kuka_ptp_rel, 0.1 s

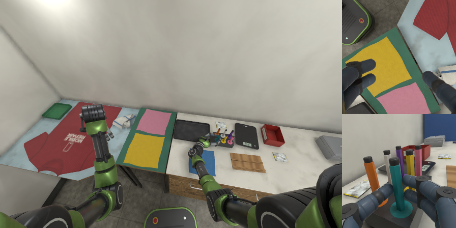R joints -5 6 56 -116 -45 -139, 575 -382 933, 27 -96 -8, -96 -27 -2, 13, tips 0 -16 145, 12 13 147, -12 14 147. L joints 9 15 121 -20 -100 -158, 528 333 1150, -1 0 -100, 75 66 0, 66, tips 0 42 145, 12 -41 146, -12 -41 146. Torso joints 768. Base. Camera 111 -5 1771, 65 -4 -76, -7 -100 0

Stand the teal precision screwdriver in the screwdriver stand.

R: PTP_REL {A1 -0.01, A2 -0.03, A3 0.06, A4 0.02, A5 0.00, A6 -0.03}
R: GRIP(17.4)
L: GRIP(65.9)
